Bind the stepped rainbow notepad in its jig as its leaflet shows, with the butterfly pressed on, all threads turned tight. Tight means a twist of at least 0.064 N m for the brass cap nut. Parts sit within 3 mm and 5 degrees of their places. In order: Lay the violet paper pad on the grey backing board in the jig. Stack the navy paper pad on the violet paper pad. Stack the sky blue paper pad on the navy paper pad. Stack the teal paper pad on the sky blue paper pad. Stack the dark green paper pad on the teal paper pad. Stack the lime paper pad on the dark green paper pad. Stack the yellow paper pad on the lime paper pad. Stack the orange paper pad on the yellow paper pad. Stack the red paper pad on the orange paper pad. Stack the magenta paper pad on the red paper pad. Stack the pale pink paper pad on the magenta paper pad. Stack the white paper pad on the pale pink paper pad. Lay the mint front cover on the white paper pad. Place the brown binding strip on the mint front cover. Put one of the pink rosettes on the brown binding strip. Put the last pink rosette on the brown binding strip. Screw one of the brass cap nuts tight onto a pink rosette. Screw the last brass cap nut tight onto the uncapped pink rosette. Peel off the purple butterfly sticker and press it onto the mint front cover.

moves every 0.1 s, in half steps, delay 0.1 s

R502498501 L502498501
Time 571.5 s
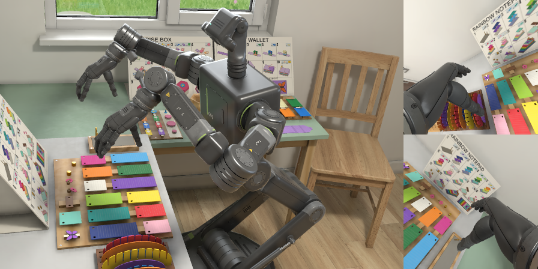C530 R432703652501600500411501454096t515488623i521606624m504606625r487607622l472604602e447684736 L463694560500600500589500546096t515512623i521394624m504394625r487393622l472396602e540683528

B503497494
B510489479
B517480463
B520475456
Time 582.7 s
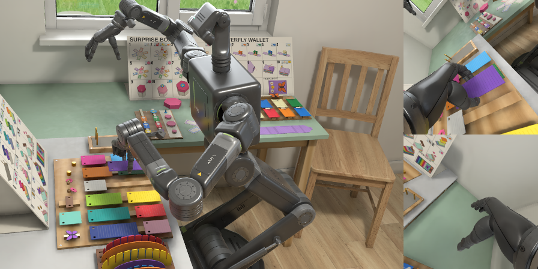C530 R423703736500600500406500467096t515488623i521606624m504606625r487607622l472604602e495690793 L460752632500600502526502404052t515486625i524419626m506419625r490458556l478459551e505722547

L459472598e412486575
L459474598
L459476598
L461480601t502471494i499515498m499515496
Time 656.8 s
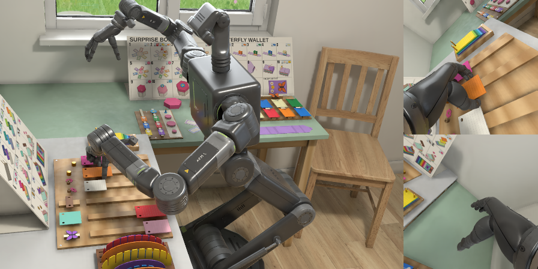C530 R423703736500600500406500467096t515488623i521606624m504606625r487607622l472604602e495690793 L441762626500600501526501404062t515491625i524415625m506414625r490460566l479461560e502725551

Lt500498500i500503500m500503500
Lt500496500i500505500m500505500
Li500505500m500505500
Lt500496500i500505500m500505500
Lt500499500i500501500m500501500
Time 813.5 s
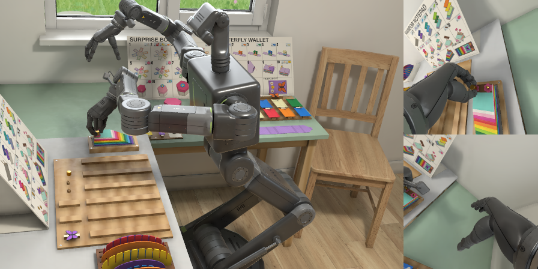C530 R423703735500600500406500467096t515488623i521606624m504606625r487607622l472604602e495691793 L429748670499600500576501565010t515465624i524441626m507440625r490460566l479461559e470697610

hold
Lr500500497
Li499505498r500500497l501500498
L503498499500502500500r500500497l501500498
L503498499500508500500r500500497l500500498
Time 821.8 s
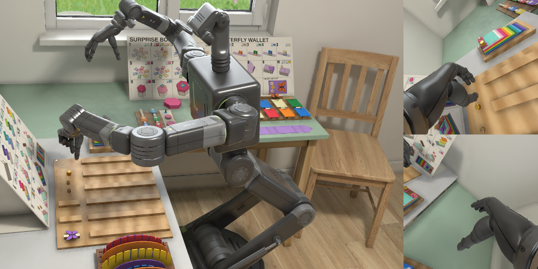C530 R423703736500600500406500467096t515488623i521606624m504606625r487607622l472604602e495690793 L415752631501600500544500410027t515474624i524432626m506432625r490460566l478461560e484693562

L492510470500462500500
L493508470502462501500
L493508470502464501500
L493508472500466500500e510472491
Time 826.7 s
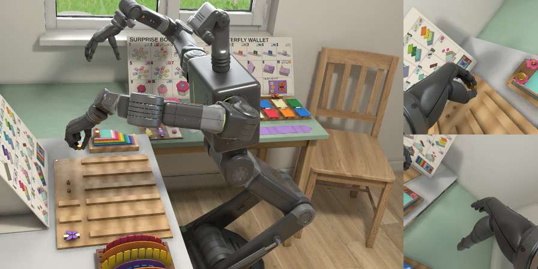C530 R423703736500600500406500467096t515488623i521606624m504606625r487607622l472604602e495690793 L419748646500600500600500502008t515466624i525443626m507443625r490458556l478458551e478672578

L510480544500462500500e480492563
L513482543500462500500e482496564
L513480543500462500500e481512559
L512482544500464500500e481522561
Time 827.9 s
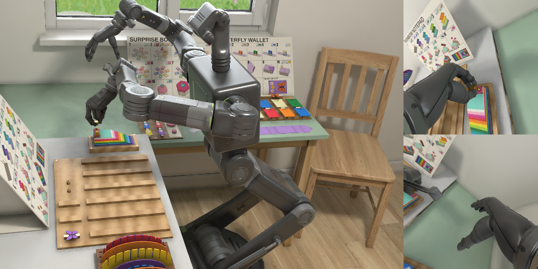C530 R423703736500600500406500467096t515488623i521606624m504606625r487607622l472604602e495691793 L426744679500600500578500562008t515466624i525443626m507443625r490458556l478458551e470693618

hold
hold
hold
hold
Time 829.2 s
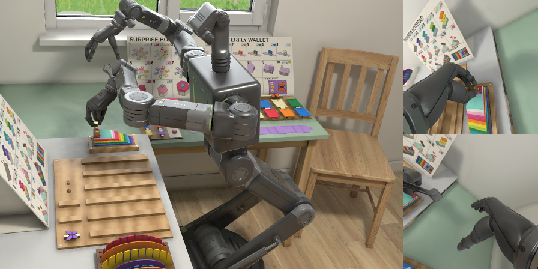C530 R423703736500600500406500467096t515488623i521606624m504606625r487607622l472604602e495690793 L426745678500600500580500561008t516465624i525443626m507443625r490457556l478458551e470695617

L502500501501524498500e498492482
L502500501501528498500
L501498503500526500500
L502498501502520501500
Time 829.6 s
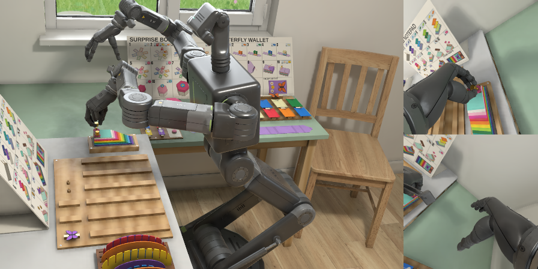C530 R423703736500600500406500467096t515488623i521606624m504606625r487607622l472604602e495691793 L426745679501600500589499546008t516465624i525443626m507443625r490457556l478458551e470694613

L504500501502514501500
hold
L503500499
hold
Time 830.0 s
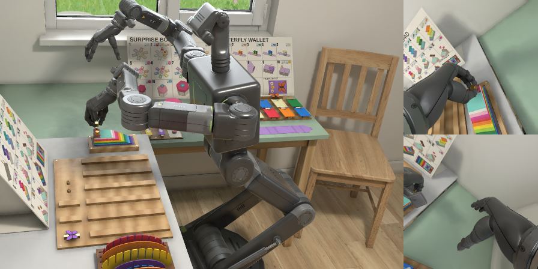C530 R423703736500600500406500467096t515488623i521606624m504606625r487607622l472604602e495691793 L426745679500600501592499538008t516465624i525443626m507443625r490457556l478458551e470694611

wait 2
L501500498
L501504496
L501510496
L503512499
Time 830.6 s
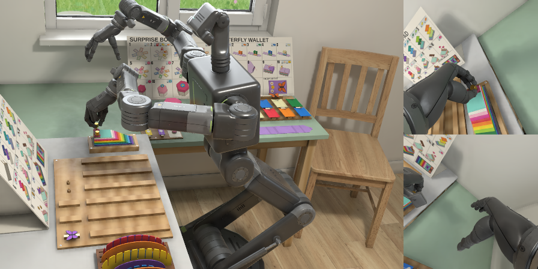C530 R423703736500600500406500467096t515488623i521606624m504606625r487607622l472604602e495690793 L426747679500600501592499538008t516465624i525443626m507443625r490457556l478458551e470695611

hold
hold
hold
L502498501498504499500t503489497i497509497
L504498501497514501500
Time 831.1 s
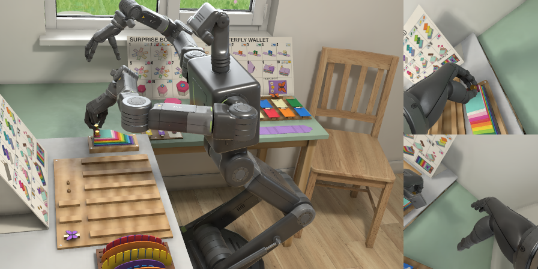C530 R423703736500600500406500467096t515488623i521606624m504606625r487607622l472604602e495691793 L426748679500600501592499538007t516465624i525443626m507443625r490457556l478458551e470695611

L503498499500550500500e500492458
L503500497502588501500
L504500495502608501500
L505500498500612500500e511504419
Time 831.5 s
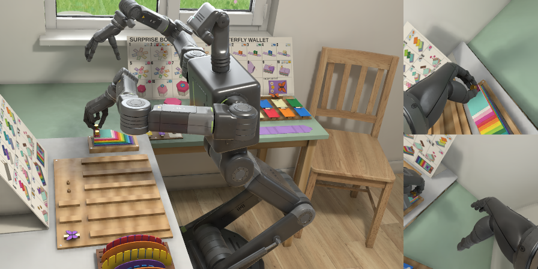C530 R423703736500600500406500467096t515488623i521606624m504606625r487607622l472604602e495690793 L426748679500600500600500495008t516465624i524442626m506443625r490457556l478458551e470695597

L503500499500602500500
L503500499502590501500e508498458
L503500497503584499500
L503500499501580498500
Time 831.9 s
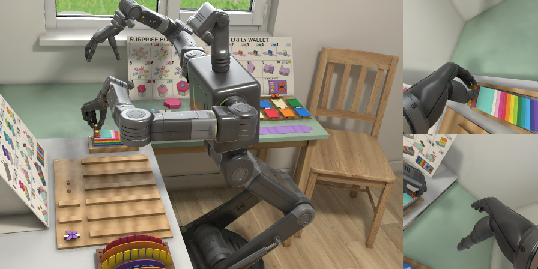C530 R423703736500600500406500467096t515488623i521606624m504606625r487607622l472604602e495691793 L426748679500600500566500425008t517465624i524442626m506443625r490457556l478458551e472695587

L503500499501580498500
L503500499502580501500e497526522
L503500499502584501500t501489497
L503500499500586500500
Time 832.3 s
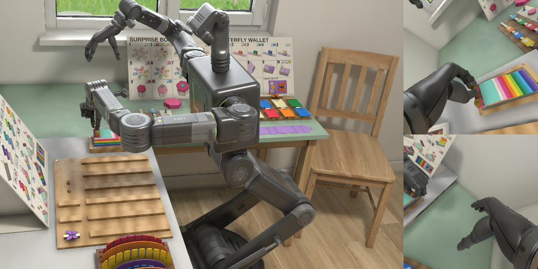C530 R423703736500600500406500467096t515488623i521606624m504606625r487607622l472604602e495690793 L426748679500600500522500402008t517465624i524442626m506443625r490457556l478458551e472701591

L503500499500590500500
L503500499500592500500e492490603
L503500499500578500500t500493498i499505498m500502499
L503498497499540502500t500499500i500501500m500501500
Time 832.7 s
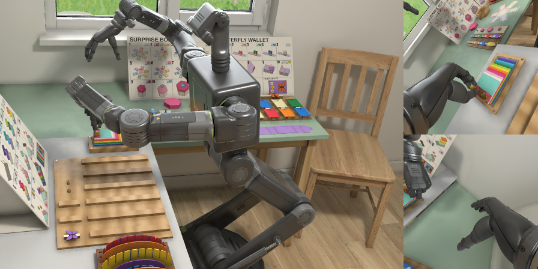C530 R423703736500600500406500467096t515488623i521606624m504606625r487607622l472604602e495690793 L426748679501600501459501409008t517466625i524443626m506443625r490457556l478458551e470701610

L503498497499496502500t500501500i500499500m500499500e498492495
L502498494497450501500t500501500i500498500m500498500
L502498494497420501500t500501500i500497500m500497500
L503496497500410500500t500502500i500497500m500497500e508474410
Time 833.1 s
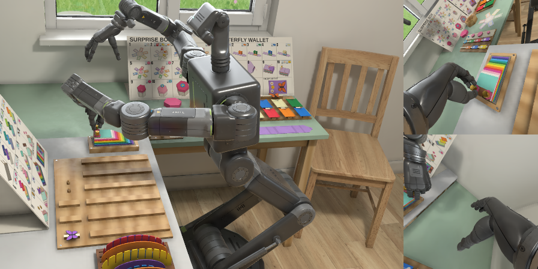C530 R423703736500600500406500467096t515488623i521606624m504606625r487607622l472604602e495690793 L426748679500600499471500404012t516468625i524441626m506441625r490457556l478458551e470700600

L503496499502412501500t500504500i500493500m500495500r500501502l500501502
L503496499502416501500m500495500r500501504l501502503
L504498499502422501500t499502499i500497499m500497500r500503505l501503504
L504496499502426501500t499500499r500501506l501501505e505464485
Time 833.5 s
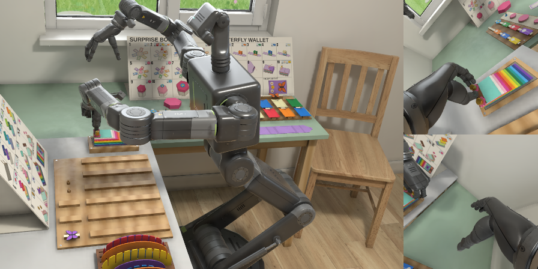C530 R423703736500600500406500467096t515488623i521606624m504606625r487607622l472604602e495690793 L426748679501600500538500408022t516471625i524435626m507435625r490459560l479460554e472690588

L504496499500424500500e501502496
L504498501500420500500r500499503l500500503e497534509
L502498501500414500500r500500502e494556523
L502496501500406500500r500500502l500500502e491552544
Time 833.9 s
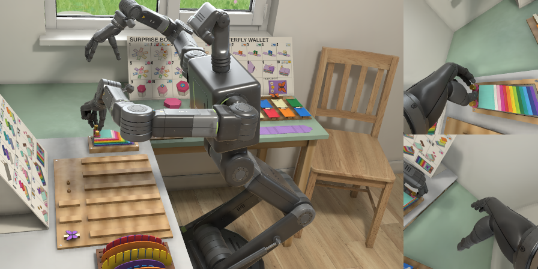C530 R423703736500600500406500467096t515488623i521606624m504606625r487607622l472604602e495690793 L426748679501600500577500437021t515471624i524435625m507435625r490459564l479461558e472695589

L502496501500396500500
L501498503497388501500t500496500i500504500m500505500r500500501
L502498501497386501500
L504498501498410499500i500504500m500505500
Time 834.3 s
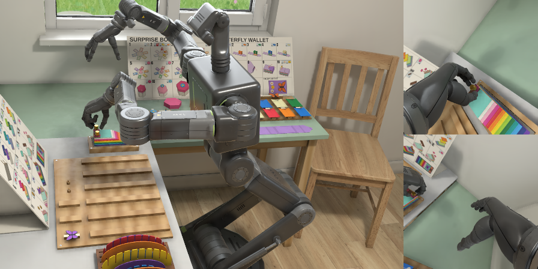C530 R423703736500600500406500467096t515488623i521606624m504606625r487607622l472604602e495690793 L426748679500600501600500507017t515469624i524437625m507438625r490459566l478461560e470699605

Lt500497500i500504500m500505500
L503498497498516499500t500497500i500504500m500501499e499490491
L504498495498568499500t500497500i500504500m500500499
L504500495500600500500t500499500i499500500m500503499
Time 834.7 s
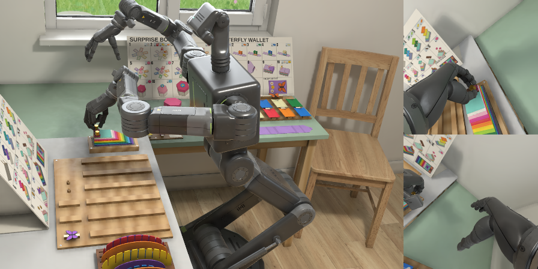C530 R423703736500600500406500467096t515488623i521606624m504606625r487607622l472604602e495691793 L426748679500600500597500522011t516466624i524441625m507440626r490459566l478461560e470698604

L503500497500612500500t500496499i499502499m500505499r500500499l500500499e511502413
L501498496500610500500t500492497i499504498m499507498r500500497l501500497
L503498499502602501500t500490497i499507498e510480448
L503498499502594501500t500490497r500500497e505462468
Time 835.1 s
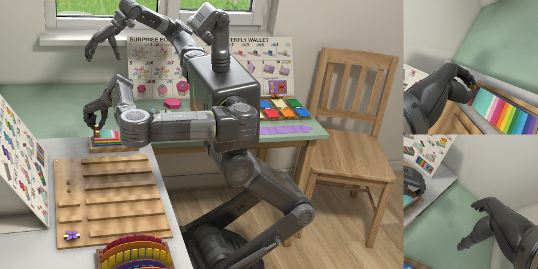C530 R423703735500600500406500467096t515488623i521606624m504606625r487607622l472604602e495690793 L426748679501600499585499448008t516464624i524441625m506442625r490459564l479461558e472697589

L503496499502586501500r500500497l501500498
L501496498503582499500i499507498l501500498
L501496498503580499500t500491497r500500497l500500498
L501496498502582501500r500500497l500500498
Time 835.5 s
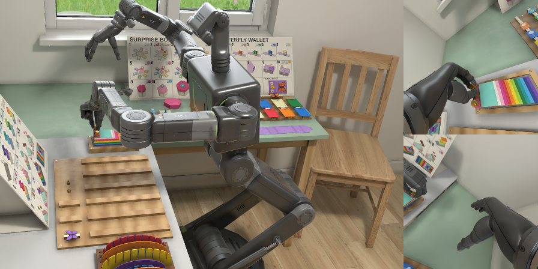C530 R423703736500600500406500467096t515488623i521606624m504606625r487607622l472604602e495690793 L426748678501600500533499406007t516464624i524442625m506443625r490460561l479461555e472699588

L502496501502586501500
L502496501500588500500r500499497l500499498e490514577
L502498501500590500500e490490596
L502498501499586502500t500493497i499504498m500503499e492474607
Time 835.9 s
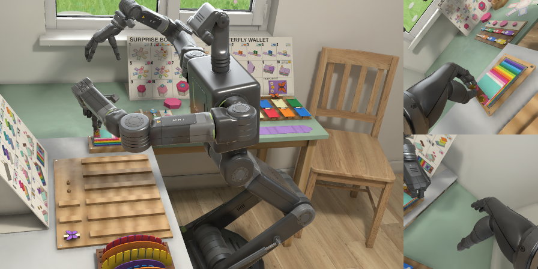C530 R423703736500600500406500467096t515488623i521606624m504606625r487607622l472604602e495690793 L426748679501600500471500404007t516464624i524442625m506443625r490459557l479460553e470702603

L503496499501552503500t500497500i500501500m500501500r500500501l500501501
L503494499499510502500t500501500i500499500m500499500
L502496494500462500500i500498500m500498500r500501501
L504496495500426500500t500501500i500498500m500498500e503498412
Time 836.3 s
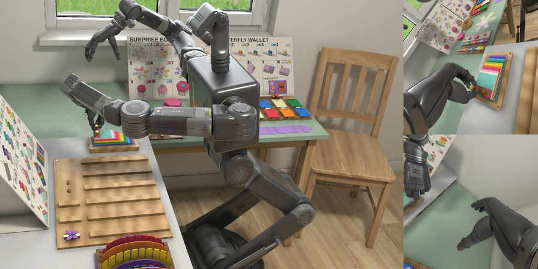C530 R423703736500600500406500467096t515488623i521606624m504606625r487607622l472604602e495691793 L426748679500600500460500408011t515467624i524441625m506441625r490459558l478461553e470701607

L504496495500412500500t500502500i500497500m500497500e508476405
L503496499499412502500t500504500i500496500m500497499
L502498501500414500500t500502500m500497499e507444449
L504498499502418501500t500501500r500500501e507444467
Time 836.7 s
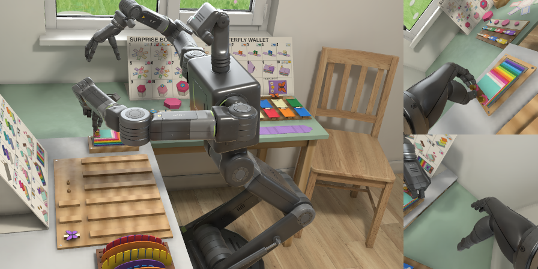C530 R423703735500600500406500467096t515488623i521606624m504606625r487607622l472604602e495690793 L426748678500600499514499401016t515469624i524438625m506438625r490460558l478461554e471693591

L505498498502424501500t500501500i500498500r500500503l500500503e505466480
L504498499502426501500r500500504e503494492
L504498501500422500500i499499500r500501503l501501503e498524506
L502496501500416500500t500501500m501499501r500500502l501501502e495548520
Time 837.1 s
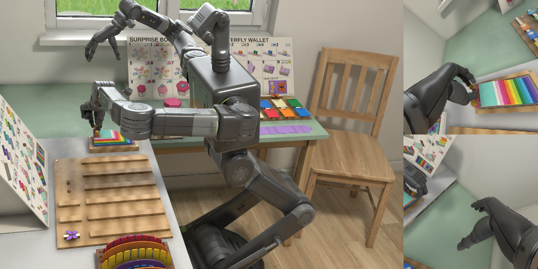C530 R423703736500600500406500467096t515488623i521606624m504606625r487607622l472604602e495690793 L426748678501600500569499428019t515470624i524435625m506436625r490460562l478461556e472691588

L502498501500410500500r500500502l501500502e492558535
L502496501499400502500r500500502
L502498501499392502500t500496500i500504500m500504500r500500503l500499502
L502498501498386499500i500505500m500506500
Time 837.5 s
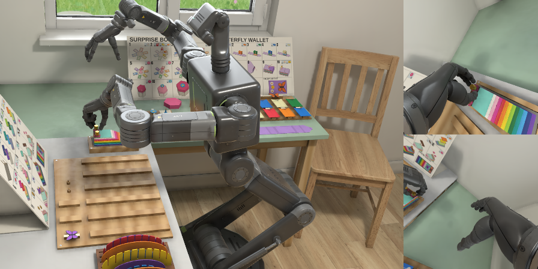C530 R423703735500600500406500467096t515488623i521606624m504606625r487607622l472604602e495691793 L426748679500600501598500480020t515470624i523435625m507435626r491460564l479461558e470698598

L504498501498398499500t500496500i500505500m500506500
L504496499497440501500t500496500i500505500m500506500
L505498498498478499500t500496500i500505500m500501499
Lt499500500i500501500m500503499
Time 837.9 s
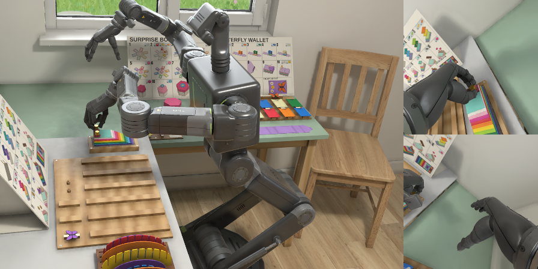C530 R423703736500600500406500467096t515488623i521606624m504606625r487607622l472604602e495691793 L426748679500600501593500537010t515466625i524441626m507441626r491460566l479461560e470699610

Lt500496499i499502499m500504498
Lt501492497i499504498m499506498r500500497l500500497
L503500499500502500500t501490497i499506498l501500497
L503498499500506500500m499506498e500492500
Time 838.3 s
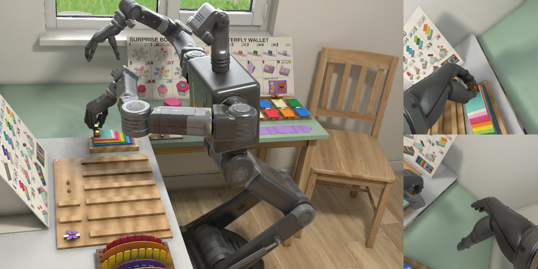C530 R423703736500600500406500467096t515488623i521606624m504606625r487607622l472604602e495691793 L426748679500600500593500537009t515465624i524441626m506442626r491460564l479461558e470700610

L503498499500538500500t500494498i499504498m500504498r500500497l501499498e500490470
L503500497500578500500l500500498
L503500497500604500500i499504498m500504498r500500497l500500498
L503500497502612501500t500493498i499505499r500500497l500500498e511502415
